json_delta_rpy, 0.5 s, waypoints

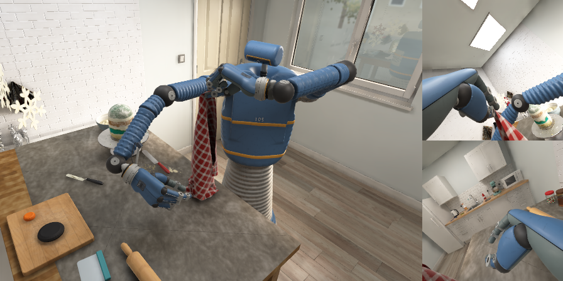R 767 -382 170, -38 78 -50, 90 44 0, 19, tips 26 43 198, 37 106 200, 3 70 119, -18 65 107. L 571 -303 569, -22 -75 -62, 22 58 -78, 0, tips 20 -66 197, 38 -78 199, 11 -72 102, -19 -69 90. Camera 1649 -242 960, -86 -3 -50, -6 100 5

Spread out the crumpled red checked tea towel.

{"right": {"position": {"x": -0.5, "y": 6.5, "z": -10.5}, "rotation": {"roll": 0.1, "pitch": 0.1, "yaw": 1.7}, "thumb": {"thumb_x": 0.0, "thumb_y": -0.9, "thumb_z": 0.8}, "index": {"index_x": -1.2, "index_y": 0.2, "index_z": -0.1}, "middle": {"middle_x": -0.1, "middle_y": 0.1, "middle_z": 0.1}, "ring": {"ring_x": 0.0, "ring_y": 0.2, "ring_z": -0.5}}, "left": {"position": {"x": 74.6, "y": 1.5, "z": -32.7}, "rotation": {"roll": 0.8, "pitch": -1.1, "yaw": 1.6}, "thumb": {"thumb_x": 9.6, "thumb_y": -23.0, "thumb_z": -8.4}, "index": {"index_x": -3.0, "index_y": 19.6, "index_z": -9.1}, "middle": {"middle_x": 0.0, "middle_y": 0.0, "middle_z": -0.1}, "ring": {"ring_x": 0.0, "ring_y": 0.4, "ring_z": 0.0}}}
